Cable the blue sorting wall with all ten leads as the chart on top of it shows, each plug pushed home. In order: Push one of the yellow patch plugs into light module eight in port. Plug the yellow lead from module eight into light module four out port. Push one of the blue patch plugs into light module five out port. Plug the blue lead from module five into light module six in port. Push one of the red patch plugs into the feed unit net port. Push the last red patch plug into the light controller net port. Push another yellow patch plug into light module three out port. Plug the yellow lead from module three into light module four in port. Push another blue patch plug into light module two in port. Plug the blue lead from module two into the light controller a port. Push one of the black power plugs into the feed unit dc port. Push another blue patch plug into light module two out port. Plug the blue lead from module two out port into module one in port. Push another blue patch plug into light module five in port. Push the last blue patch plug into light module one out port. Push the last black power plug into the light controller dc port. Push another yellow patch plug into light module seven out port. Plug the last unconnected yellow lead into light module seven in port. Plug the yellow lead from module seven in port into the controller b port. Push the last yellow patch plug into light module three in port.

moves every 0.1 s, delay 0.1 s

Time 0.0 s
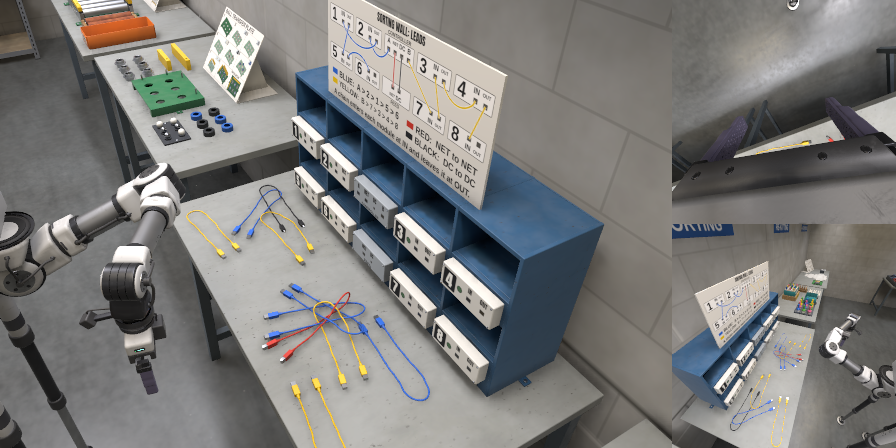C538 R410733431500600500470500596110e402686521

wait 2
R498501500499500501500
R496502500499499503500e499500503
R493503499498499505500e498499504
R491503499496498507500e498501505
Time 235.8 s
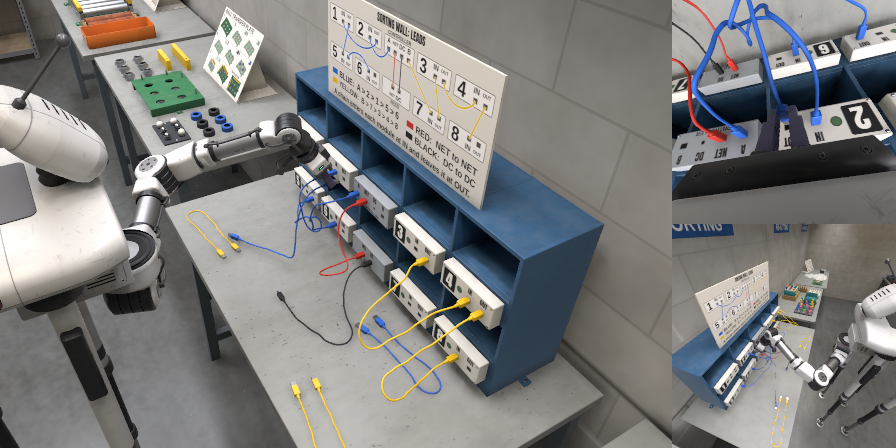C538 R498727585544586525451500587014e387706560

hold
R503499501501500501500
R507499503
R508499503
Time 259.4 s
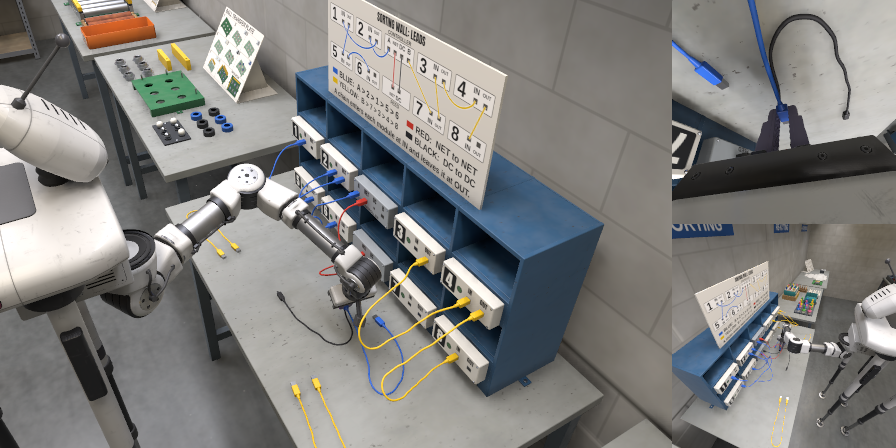C538 R506779520483588545407500464014e447701542

R496499504e495493502
R498499501e498497501
R499500500500501500500
hold
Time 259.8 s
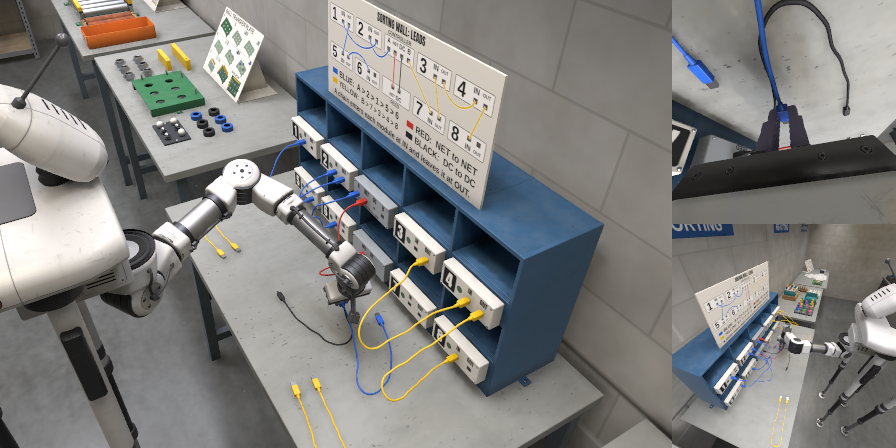C538 R504778521484588545406500466014e444698544

hold
hold
hold
hold
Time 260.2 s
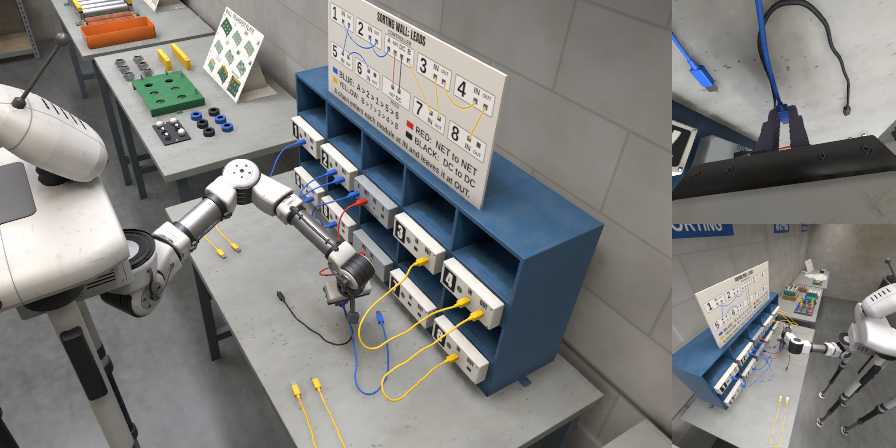C538 R504778521484588545406500466014e444698544

R500498500
R498489500500503500500
R496477499500508500500
R494462498500513500500
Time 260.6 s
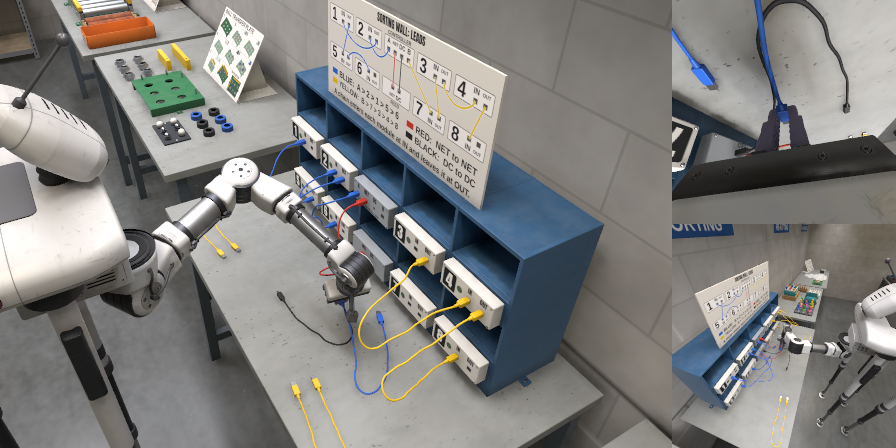C538 R504776521485588546405500469014e443698544

R492450497500517501500e478467503
R491440497500520501500e473461501
R491435497501522500500e469465502
R492434496501523500500e469481507
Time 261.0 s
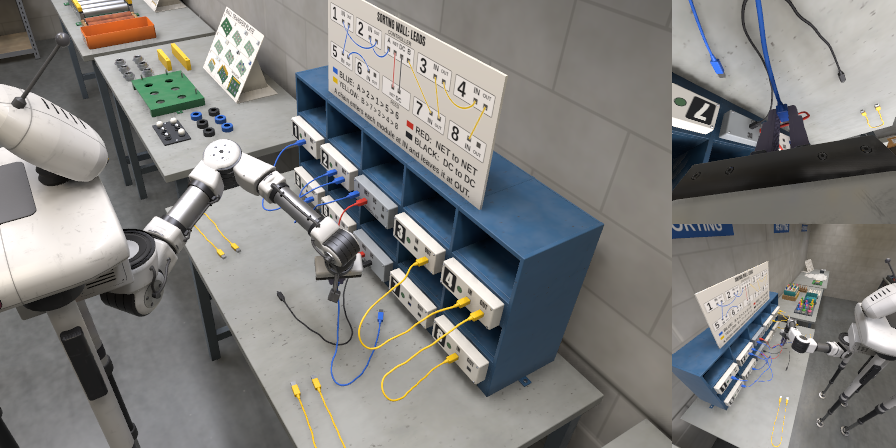C538 R501755520497588548400500493014e435685546

R494433496502523500500e472485506
R496433496502523500500e473482502
R498432496503523500500e474477498
R500432495503524499500e476480497
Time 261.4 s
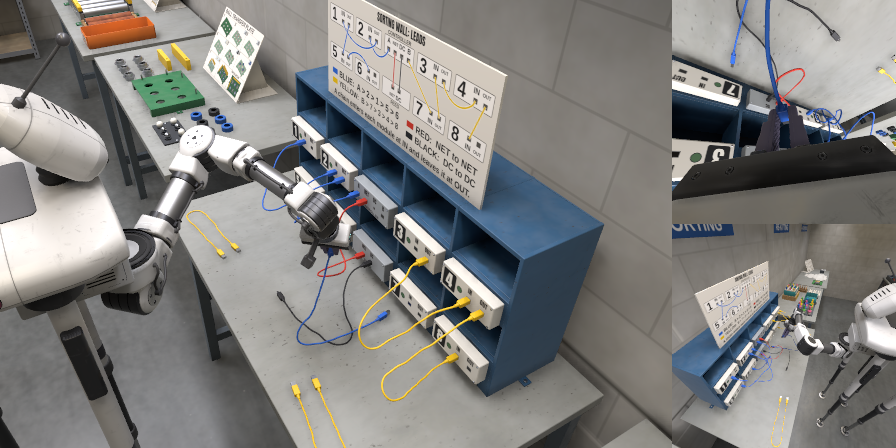C538 R499728518513586548403500526014e422677547

R500432495503524499500e478484498
R500433496503523498500e480487498
R499433497504522498500e482489498
R498436498505521496500e484491498
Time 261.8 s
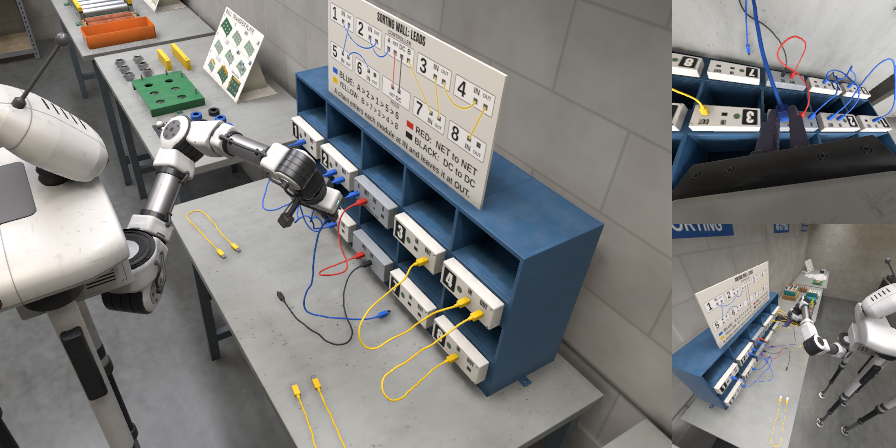C538 R498701516530584545417500556014e413670546

R496440500506519495500e484493499
R495444502507516493500e484494500
R494447503508513491500e484496500
R492449504509512489500e482499502
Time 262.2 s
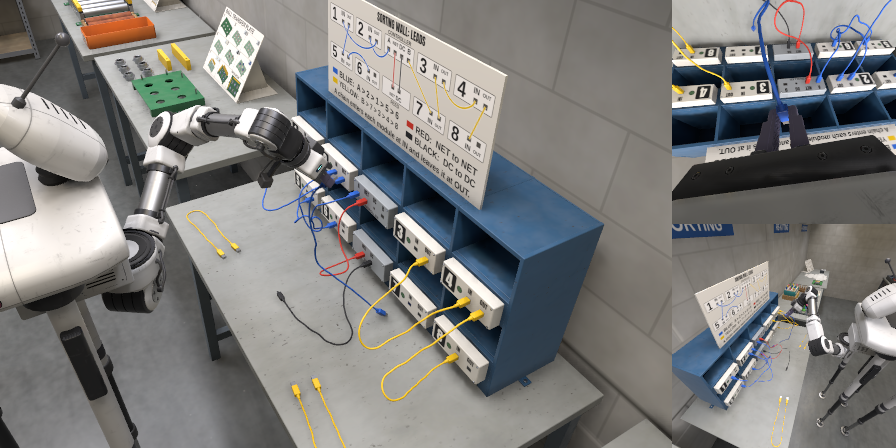C538 R497676516547577542434500575014e407667546

R490451507509511488500e481502503
R485455515508509489500e478507506
R480461523506507491500e476512509
R474474535504503495500e470515510
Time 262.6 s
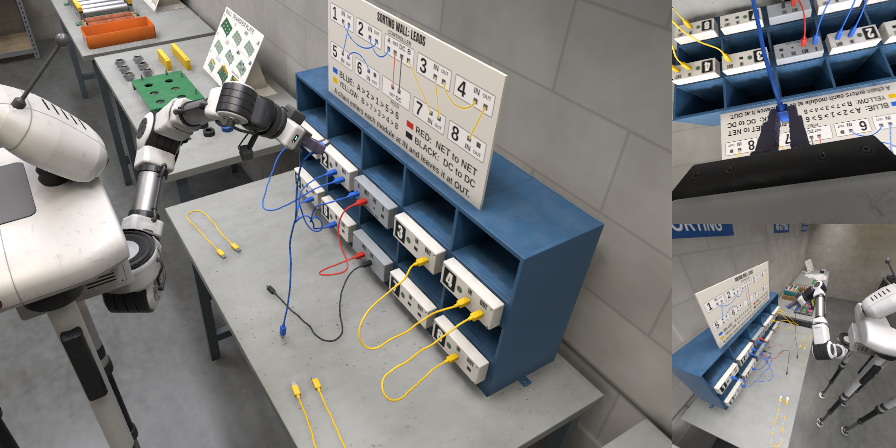C538 R492657520564564542445500584014e399667547

R470488544501499498500e463514508
R467499548499496501500e463516507
R467505548498495503500e468518506
R468511548497495505500e473521506
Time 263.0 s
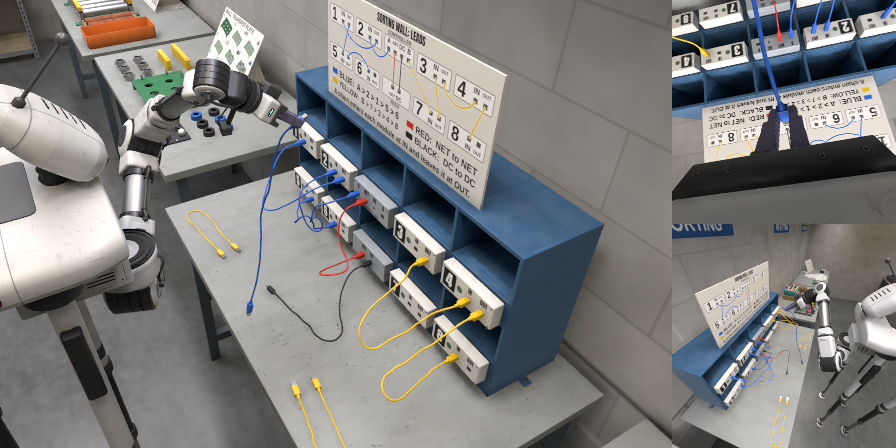C538 R480653537565562543444500583014e386674550

R469516548497495505500e474522506
R470521547497495505500e469520503
R471526546497495505500e466520500
R472532543496496505500e461516494
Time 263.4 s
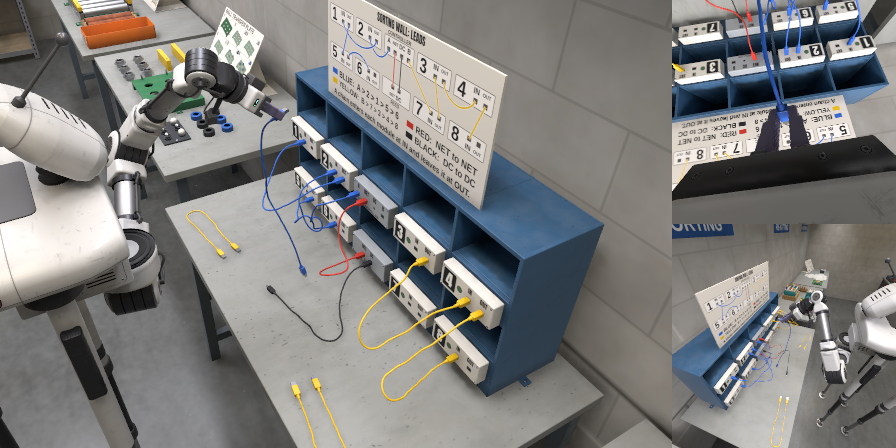C538 R467660556558568545439500579014e374682553

R474536542496496505500e465519495
R475540540496497505500e473524498
R478539537496497504500e481528501
R487526523
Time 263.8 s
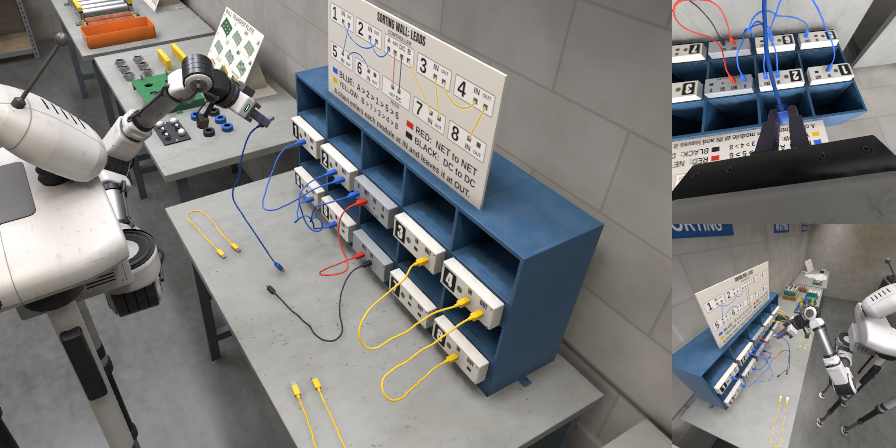C538 R457675573551574543436500577014e361691551

R495510509
R499500500501500501500
hold
R500500500
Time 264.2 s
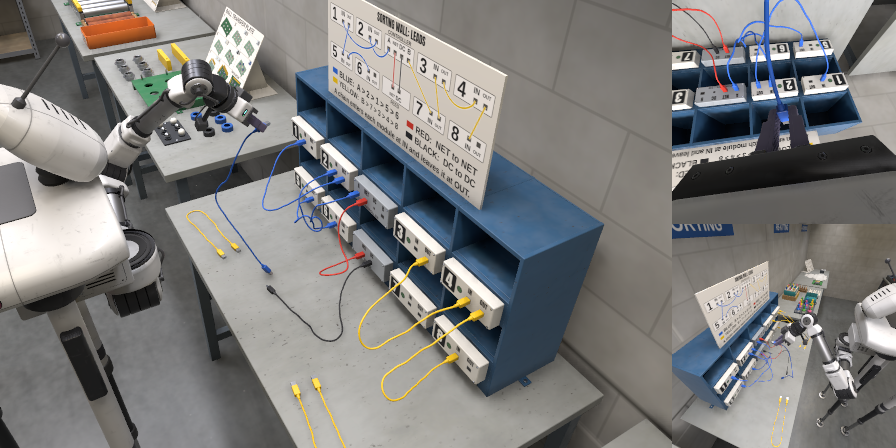C538 R454679577549576543435500576014e358696551

R500501501
R493513512498499501500
R484529527497498503500
R478540538496497504500e485525498
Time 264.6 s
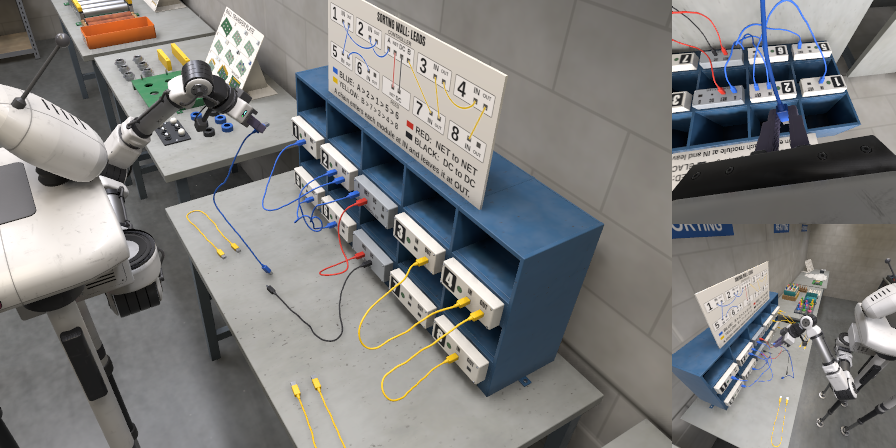C538 R453682580548577542434500575014e357697551

R477543540496498505500e485525497
R477543538496498505500e487525497
R478543538497498504500e491525498
R480545538497498504500e491525497
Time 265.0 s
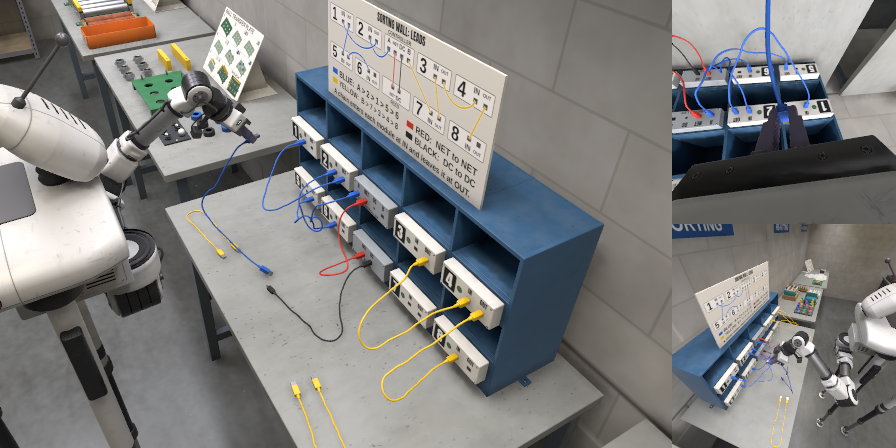C538 R444699595542582539432500573014e352707551

R481546538497499503500e494525498
R481548539498500503500
R481550539498501502500
R483553539499502502500e499526498
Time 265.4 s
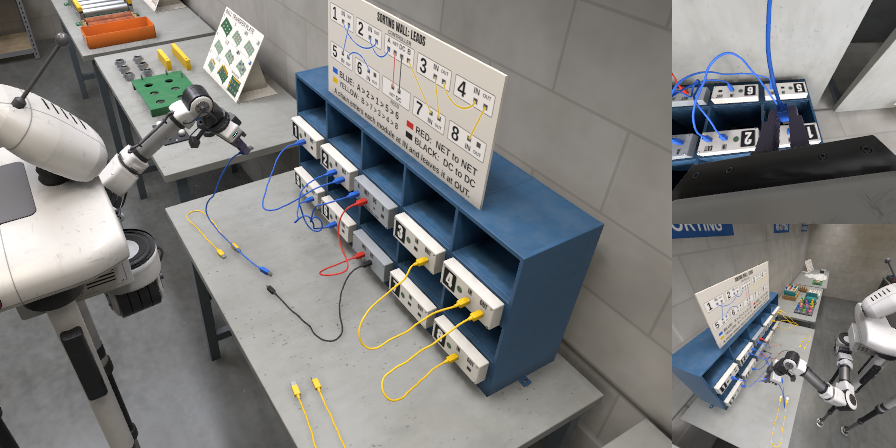C538 R436718611538585536432500573014e350718550

R484553539499502502500e499524497
R485553538500502501500e501521498
R486553538500502501500
R493551537500504501500
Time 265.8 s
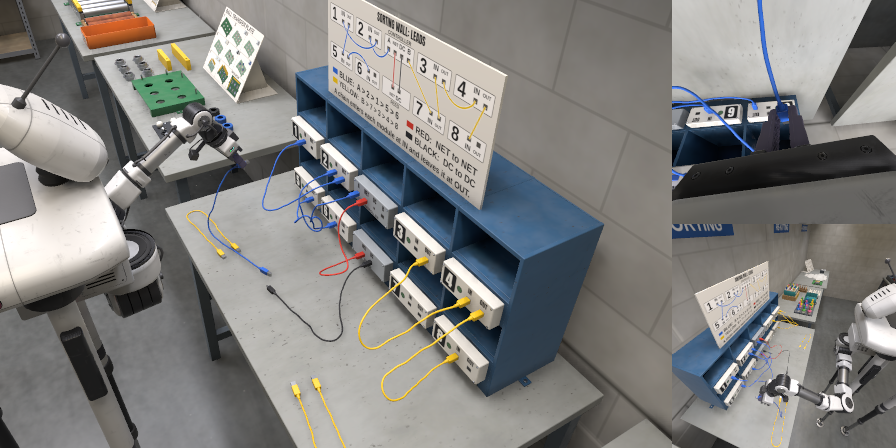C538 R429740627538586533434500575014e350728549

R502547535500505501500
R513541532500505500500
R521534529500506500500
R528529527500507500500e535498514
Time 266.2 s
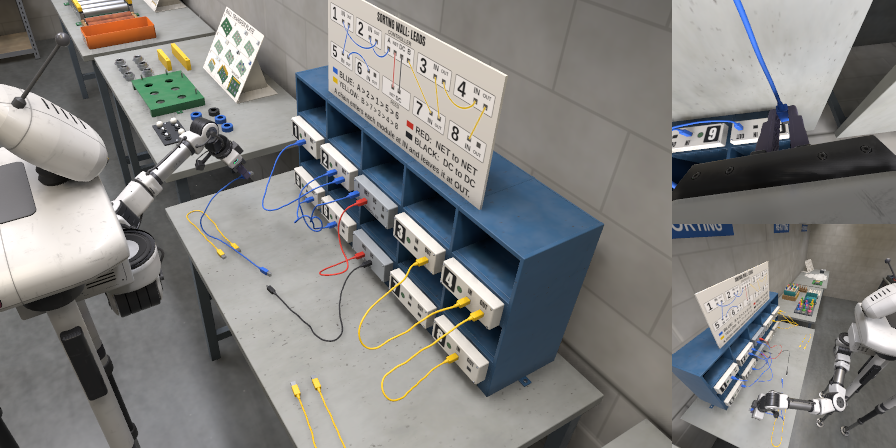C538 R431758641540587530439500579014e357735551

R533526525501507500500
R536524521501506500500
R538522514501506500500
R537517502501505500500
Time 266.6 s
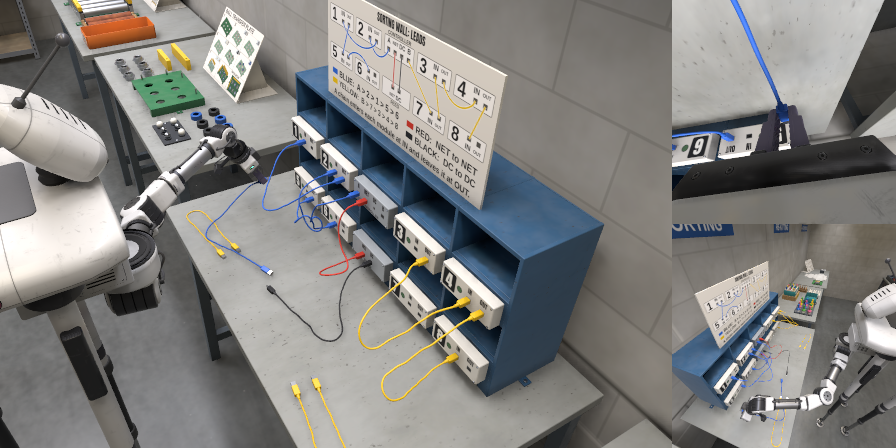C538 R444769650542587526447500585014e372734557

R536510490
R533505481
R531503477e501506499
R527502478e500505499
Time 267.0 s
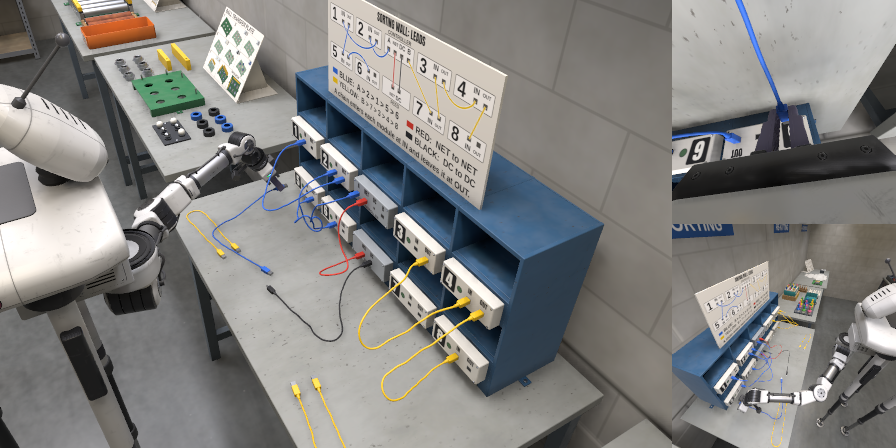C538 R457774646543587525450499587014e380737558

R523502481e501504499
R520502484
R516501487
R510500492
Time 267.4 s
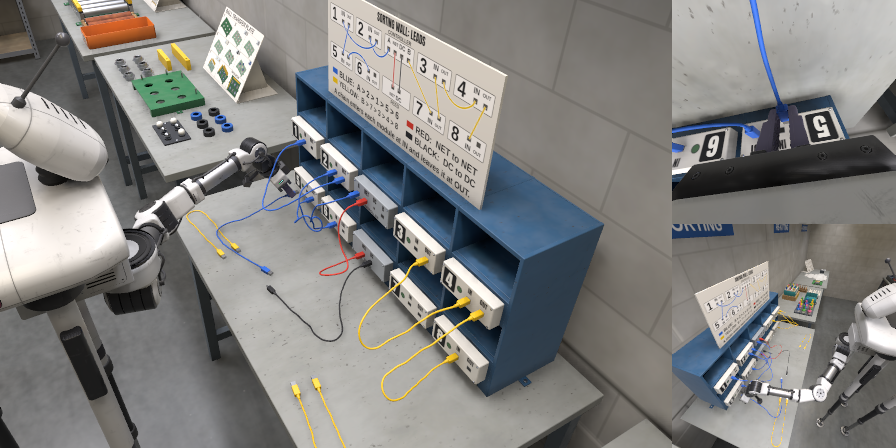C538 R466775638543587525450499587014e381739557

R505500496
hold
hold
R500500500
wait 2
R505499502
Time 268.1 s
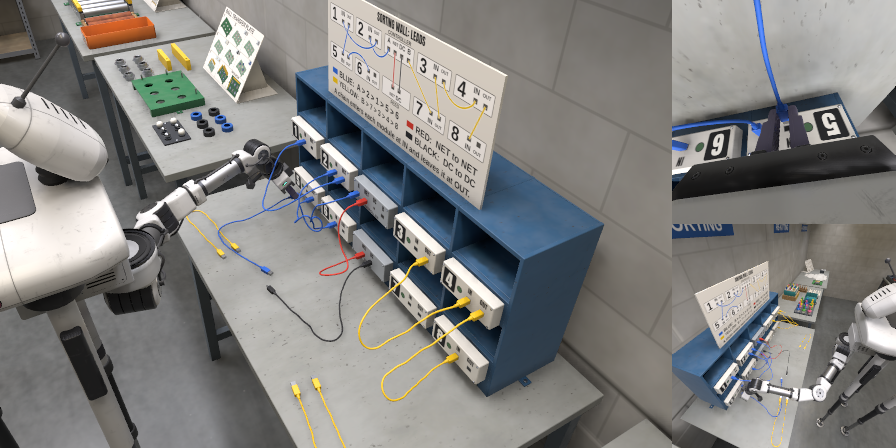C538 R468775637543587525450500587014e381739557

R510498503500501499500
R511498504
R508499504
R505500504
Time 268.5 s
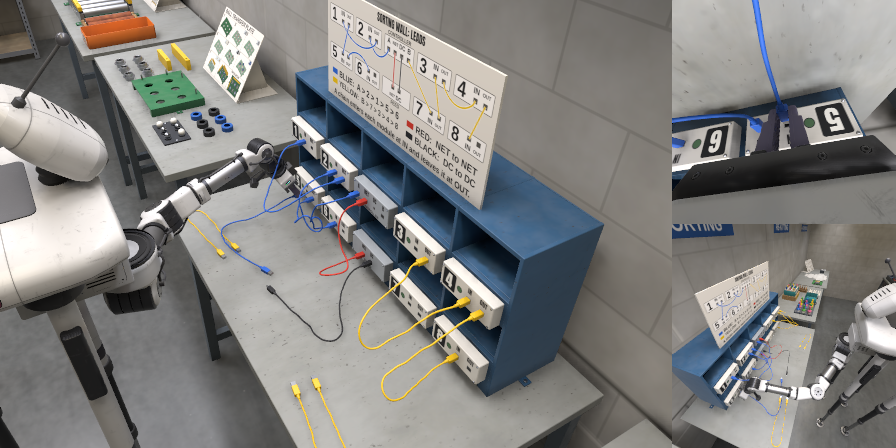C538 R472774638544586525451500587014e384739558

R506500503
R506500503
R507500504
R509501505
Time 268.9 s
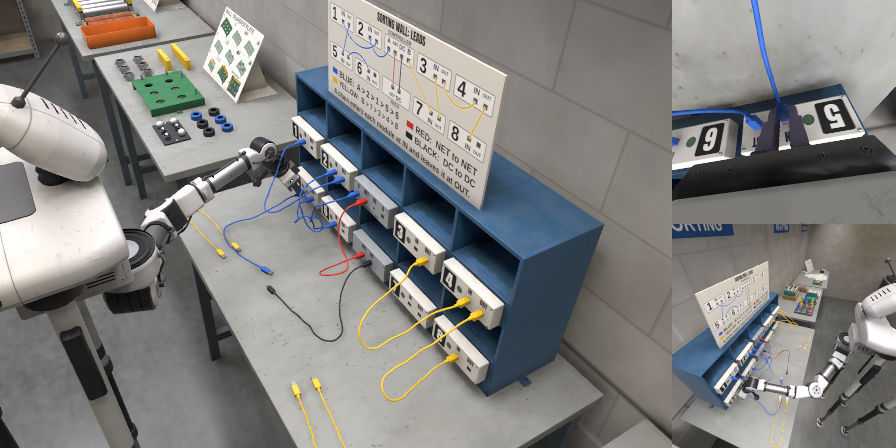C538 R474774639544586525451500587014e387738558

R511501506
R511502506501500499500
R512502507502500498500
R512502507
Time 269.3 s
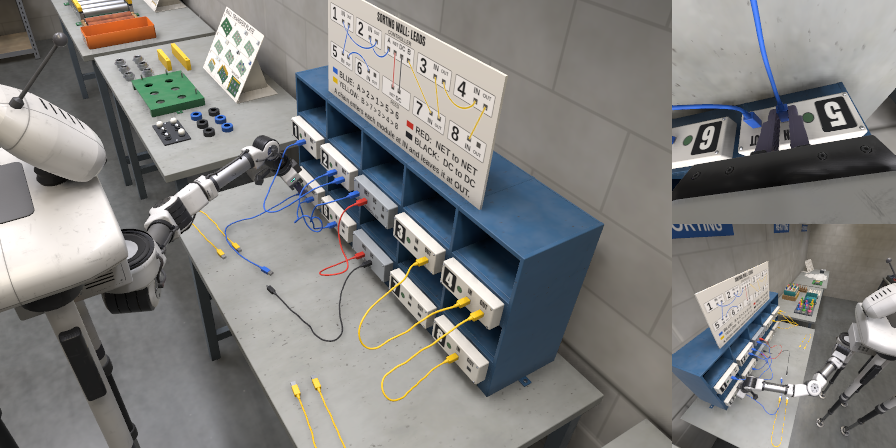C538 R475774640543587524451500587014e391736559

R511502506
hold
R510502505
R507502504
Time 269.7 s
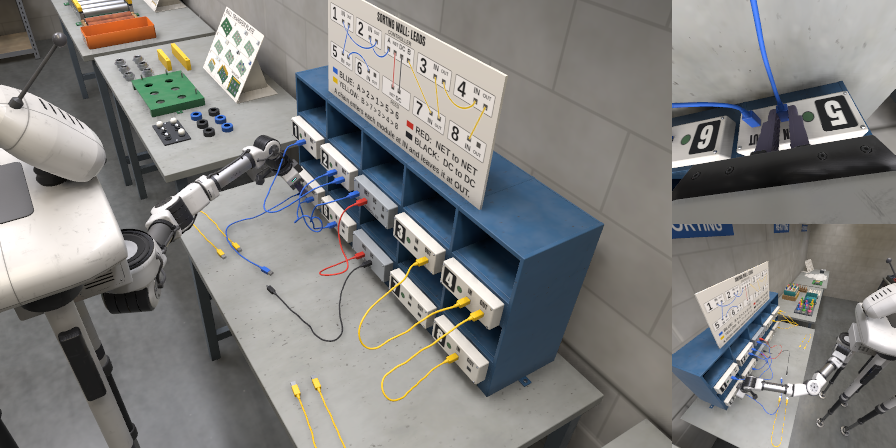C538 R476774640543587523451501587014e392736559

R503502502502500498500
R500501500
R498501498501500500500e492499500
R498500498500500500500
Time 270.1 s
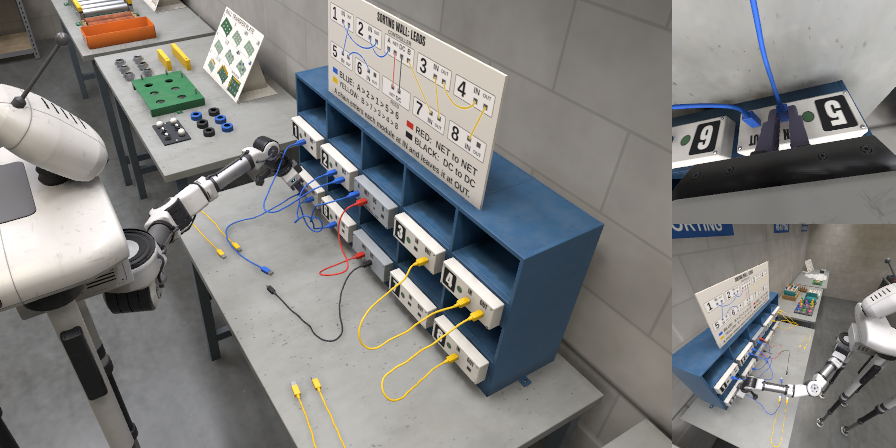C538 R476774640544586525451500587014e390737559

hold
hold
R500499500500500500500
hold
hold
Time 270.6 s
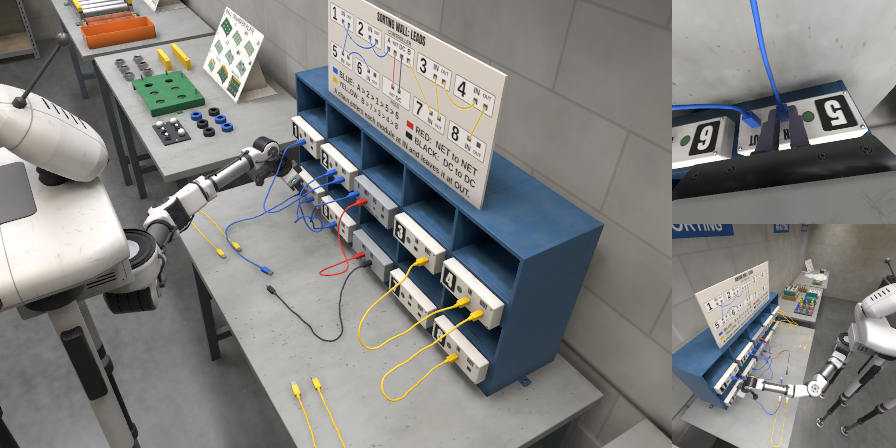C538 R476774640544586525451500587014e389736559

hold
R499500500500500500514
hold
hold
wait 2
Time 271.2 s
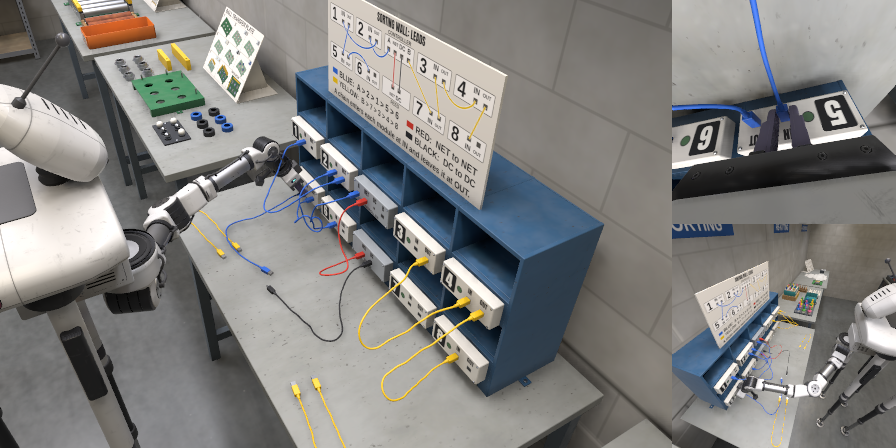C538 R475774640544586525451500587023e389736559

hold
R500499499
R495493496
R487486492499500500500
R475483486
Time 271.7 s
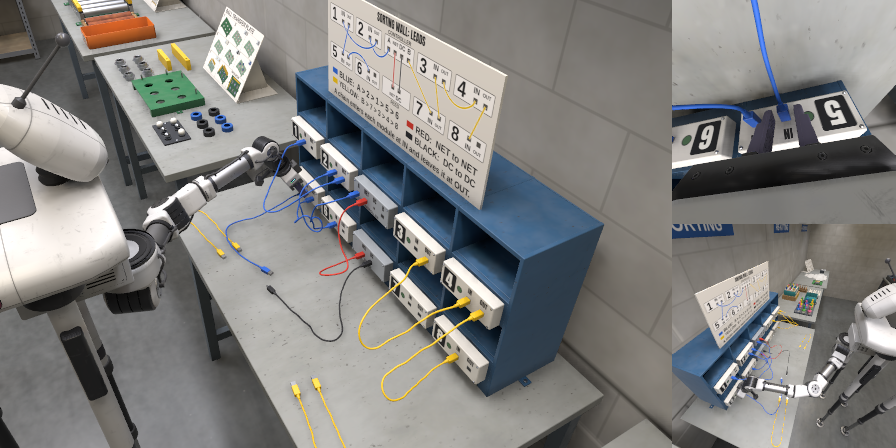C538 R475773640544586525451500587028e388737559

R464484481500500500504
R451488480500502501500e450507488
R441490481499505501500e448505485
R435493484499508501500e450505483
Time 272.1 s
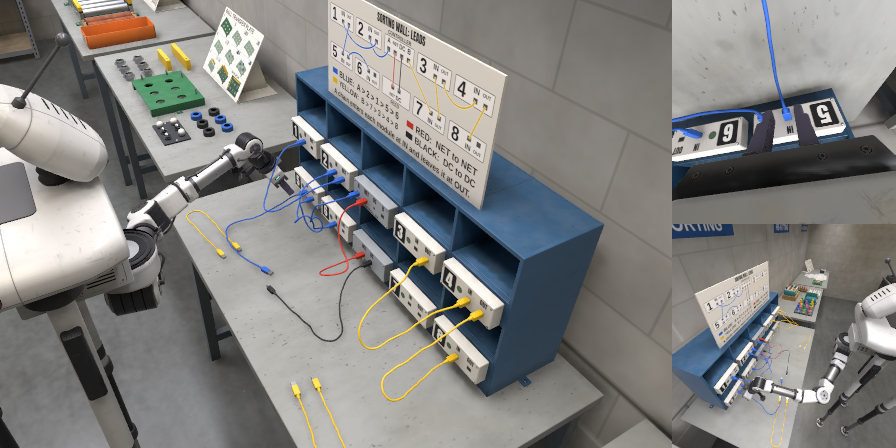C538 R461767633544586525451499587028e373738556

R434495486499511501500e455506481
R440497476499515501500e458509478
R449497462499520501500e459509475
R462499447499523500500
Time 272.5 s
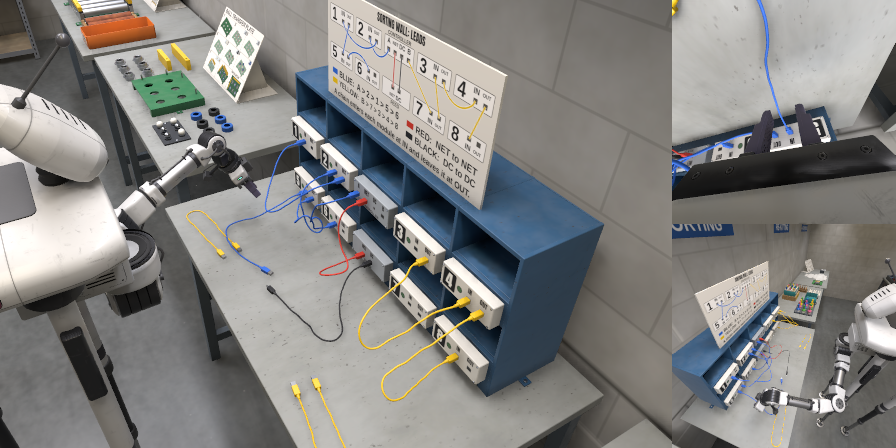C538 R436764626546587518464499593032e354741548

R474500438499525500500
R488503434499526500500e476517475
R500506433499526500500e483515479
R515511436499525500500e494516487
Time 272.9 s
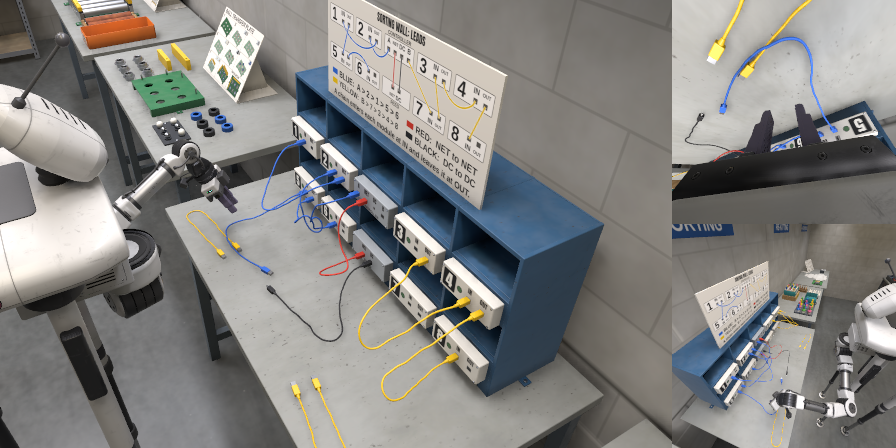C538 R424764603549587502496500600032e341747537

R528515441499524500500e504516495
R539518447499522500500e512515502
R543520453500520500500e518514506
R539523462500515499500e518515505
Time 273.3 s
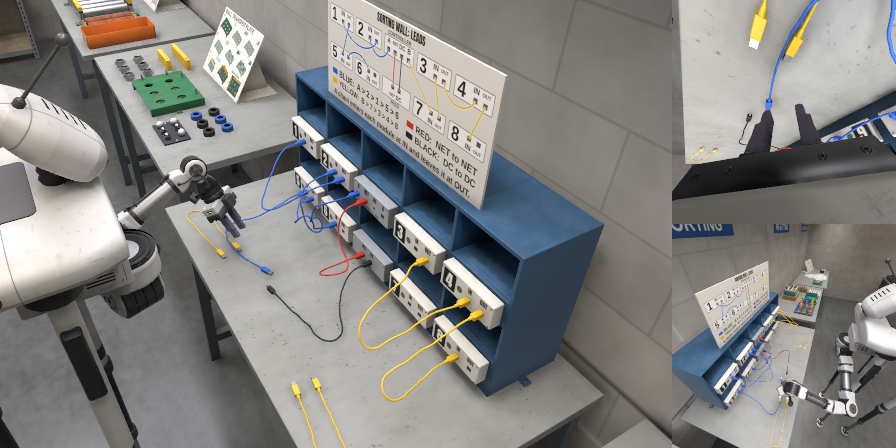C538 R433770579547587486528500596032e341753534

R532526472499510499500
R522524483499505500500
R514519491
R507511496
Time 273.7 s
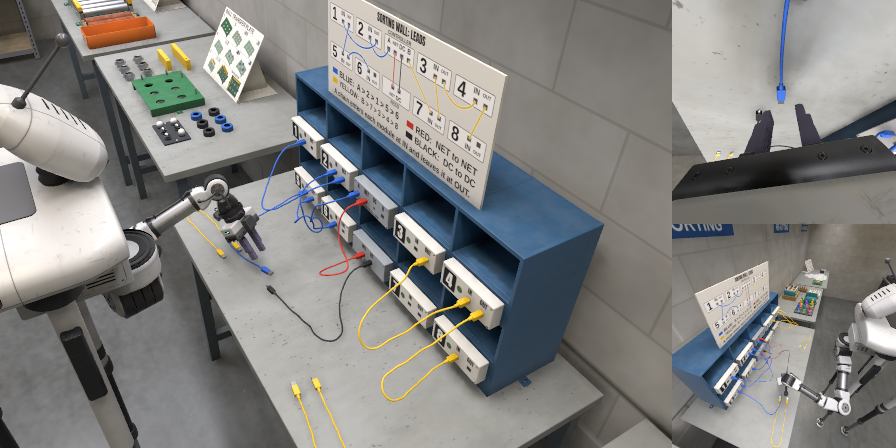C538 R446779567544587478543500590032e347759535

R503506498
hold
R500501500
hold
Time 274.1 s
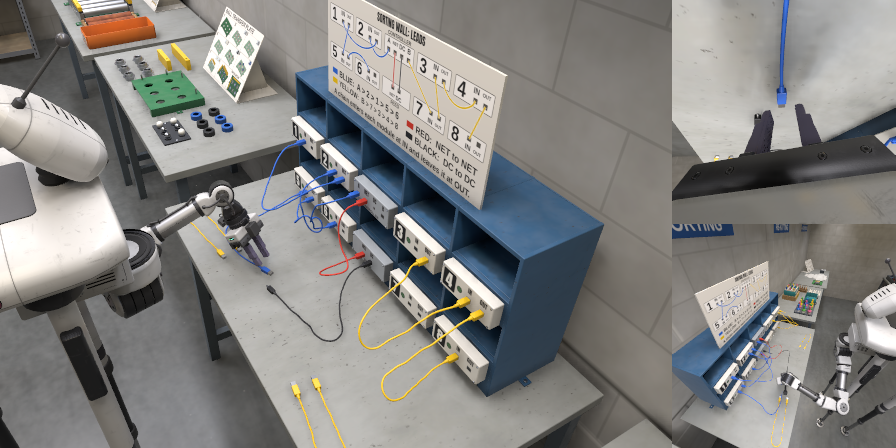C538 R448783565544587478543500590032e348761535

hold
R503508499500501499500
R505516497
R505520496500501499500
R503517498
